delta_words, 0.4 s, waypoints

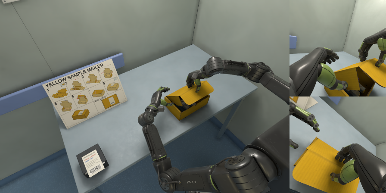R 242 719 680, 5 99 -12, -49 13 86, 43, tips 15 17 125, 21 75 125, 4 75 125, -12 76 121, -28 78 109. L 107 747 646, 78 46 43, 24 42 -88, 72, tips 15 -3 125, 21 -90 126, 4 -90 126, -13 -91 122, -28 -93 108. Base. Camera 1687, -4 75 66, 100 5 0

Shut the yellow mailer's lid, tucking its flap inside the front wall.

R right 1 down 1 near 2 tipaway 0 close 4t501504499i500500500m500499501r500500500l500501500 L right 2 down 1 away 1 open 1t500500500i500500500m500500500r500500500l500500500 B500500500
